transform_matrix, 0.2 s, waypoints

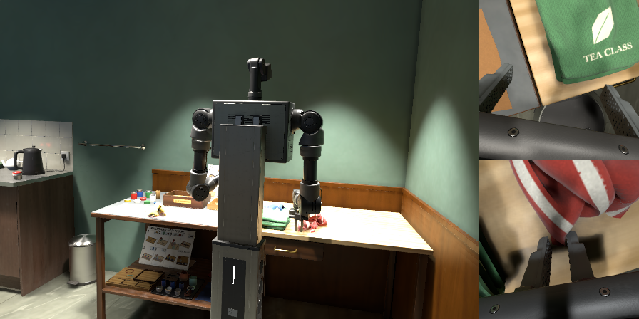R 416 -192 813, 16 -1 -99, -8 -100 0, 20. L 393 87 1002, 38 -16 -91, -40 -92 0, 104. Base. Camera -1461 -420 1423, 95 30 -12, 31 -95 3
right matrix: 0.984 -0.082 0.157 0.416 -0.081 -0.997 -0.013 -0.192 0.157 0.000 -0.988 0.813; gripper: 0.020
left matrix: 0.835 -0.401 0.376 0.393 -0.366 -0.916 -0.165 0.087 0.411 0.000 -0.912 1.002; gripper: 0.104
base: 0.000 0.000 0.000

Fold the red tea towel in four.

right matrix: 0.984 -0.082 0.156 0.416 -0.081 -0.997 -0.012 -0.192 0.157 -0.001 -0.988 0.811
left matrix: 0.835 -0.401 0.376 0.394 -0.366 -0.916 -0.165 0.087 0.410 0.000 -0.912 1.001
